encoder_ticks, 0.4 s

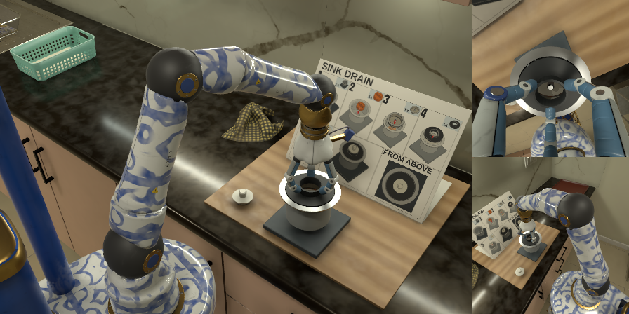R joints -12 20 -20 101 7 60 126, 502 -36 151, 1 -1 -100, -73 -69 0, 49, tips 0 -32 146, 28 17 146, -29 17 146. Torso joints 526. Base. Camera -161 -618 954, 47 61 -64, 78 -63 -3
1910,2273,1817,3201,2132,2727,3480,49,0,-32,146,28,17,146,-29,17,146,526,0,0,2048

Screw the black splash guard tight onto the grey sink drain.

1842,2284,1732,3203,2166,2730,3905,35,0,-25,144,18,12,143,-19,10,143,526,0,0,2048
